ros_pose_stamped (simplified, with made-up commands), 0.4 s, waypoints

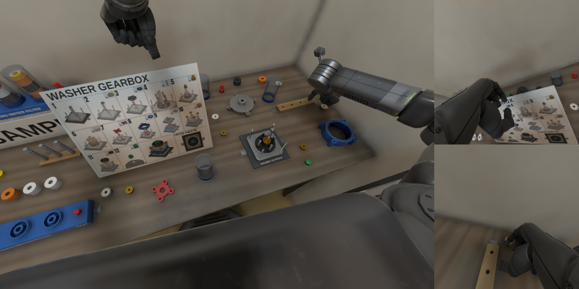R 485 -538 63, 34 -4 -94, -14 -99 0, 22, tips 15 21 125, 15 72 126, 7 44 74, -10 40 66, -21 39 60. L 458 57 343, 0 -1 -100, -91 -42 0, 6, tips 17 -32 106, 18 -62 108, 6 -44 75, -10 -40 66, -22 -39 59. Base. Head -12 59. Camera 71 -16 567, 48 -11 -87, -21 -98 0
right_pose: {position: {x: 0.4854, y: -0.5379, z: 0.0631}, orientation: {x: 0.982, y: -0.071, z: 0.172, w: 0.010}}
right_gripper: {position: 0.0218}
right_thumb: {thumb_x: 0.0149, thumb_y: 0.0211, thumb_z: 0.1246}
right_index: {index_x: 0.0151, index_y: 0.0723, index_z: 0.1257}
right_middle: {middle_x: 0.0066, middle_y: 0.0436, middle_z: 0.0739}
right_ring: {ring_x: -0.0096, ring_y: 0.0399, ring_z: 0.0661}
right_little: {little_x: -0.0211, little_y: 0.0392, little_z: 0.0596}
left_pose: {position: {x: 0.4577, y: 0.0566, z: 0.3435}, orientation: {x: 0.843, y: -0.538, z: 0.003, w: 0.002}}
left_gripper: {position: 0.0057}
left_thumb: {thumb_x: 0.0173, thumb_y: -0.0323, thumb_z: 0.1065}
left_index: {index_x: 0.0180, index_y: -0.0623, index_z: 0.1078}
left_middle: {middle_x: 0.0063, middle_y: -0.0436, middle_z: 0.0745}
left_ring: {ring_x: -0.0101, ring_y: -0.0401, ring_z: 0.0662}
left_little: {little_x: -0.0217, little_y: -0.0389, little_z: 0.0594}
base: {forward: 0.0000, left: 0.0000, turn_left: 0.000}
head: {pan: -0.208, tilt: 1.027}

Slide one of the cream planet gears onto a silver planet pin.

right_pose: {position: {x: 0.4683, y: -0.5946, z: 0.0467}, orientation: {x: 0.948, y: -0.267, z: 0.165, w: 0.049}}
right_gripper: {position: 0.0215}
right_thumb: {thumb_x: 0.0151, thumb_y: 0.0210, thumb_z: 0.1246}
right_index: {index_x: 0.0150, index_y: 0.0723, index_z: 0.1257}
right_ring: {ring_x: -0.0097, ring_y: 0.0399, ring_z: 0.0662}
right_little: {little_x: -0.0212, little_y: 0.0388, little_z: 0.0597}
left_pose: {position: {x: 0.4578, y: 0.0567, z: 0.3431}, orientation: {x: 0.843, y: -0.538, z: 0.002, w: 0.002}}
left_gripper: {position: 0.0056}
left_thumb: {thumb_x: 0.0173, thumb_y: -0.0321, thumb_z: 0.1066}
left_index: {index_x: 0.0180, index_y: -0.0624, index_z: 0.1078}
left_middle: {middle_x: 0.0063, middle_y: -0.0433, middle_z: 0.0741}
left_ring: {ring_x: -0.0101, ring_y: -0.0402, ring_z: 0.0664}
left_little: {little_x: -0.0208, little_y: -0.0388, little_z: 0.0593}
base: {forward: -0.0001, left: 0.0000, turn_left: 0.000}
